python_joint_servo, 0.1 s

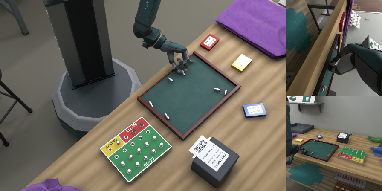R joints -41 87 106 -77 -65, 451 305 19, 81 -2 -58, 5 100 4, 0, tips 14 35 124, 16 57 126, 6 43 72. Torso joints 840. Camera 1164 -145 1133, -50 19 -84, 38 93 -1
arm.servo_j([-0.711, 1.520, 1.845, -1.337, -1.127])
arm.gripper.move(0.000)
arm.move_thumb(0.014, 0.035, 0.124)
arm.move_index(0.016, 0.057, 0.126)
arm.move_middle(0.006, 0.043, 0.072)
torso.move(0.840)

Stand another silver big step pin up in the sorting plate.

arm.servo_j([-0.710, 1.497, 1.868, -1.333, -1.126])
arm.move_thumb(0.016, 0.045, 0.122)
arm.move_index(0.018, 0.045, 0.122)
arm.move_middle(0.006, 0.043, 0.069)
